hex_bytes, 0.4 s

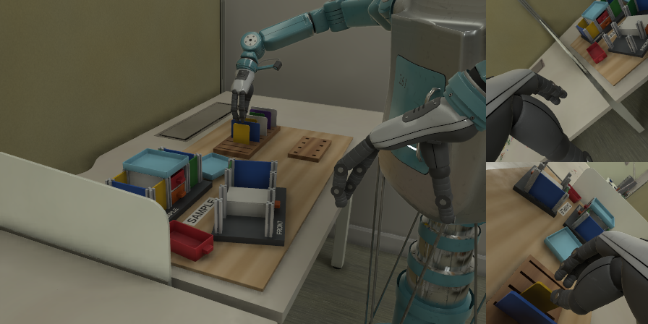R 4 418 1292, -2 100 -6, -39 -6 -92, 12, tips 15 33 124, 24 61 126, 7 61 125. L 183 256 469, 0 100 0, 91 0 -40, 96, tips 15 12 123, 21 -106 124, 4 -106 125. Base. Camera 1278, 1 40 92, 100 -2 0

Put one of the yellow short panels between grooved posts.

7FC7F48597F47F080DDEB800800800800800800800800800800800800800800800000800800800800800800800800800800800800
